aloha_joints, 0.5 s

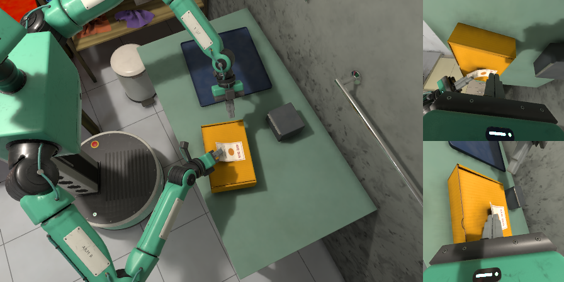R joints 47 54 -66 119 -147 39 -32, 604 -150 113, 67 51 -54, 62 1 79, 0. L joints 108 17 -132 83 -22 29 115, 672 -16 149, 7 -64 -77, 99 11 1, 0. Torso joints 615. Base. Camera 530 -508 1187, 5 35 -93, 99 -14 0
[1.885, 0.305, -2.309, 1.453, -0.381, 0.509, 2.010, 0.00, 0.821, 0.949, -1.154, 2.079, -2.571, 0.681, -0.558, 0.00, 0.615, 0.000, 0.000, 0.000]

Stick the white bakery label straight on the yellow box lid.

[1.876, 0.283, -2.304, 1.429, -0.378, 0.509, 2.015, 0.05, 0.800, 0.945, -1.153, 2.073, -2.593, 0.671, -0.554, 0.03, 0.615, 0.000, 0.000, 0.000]
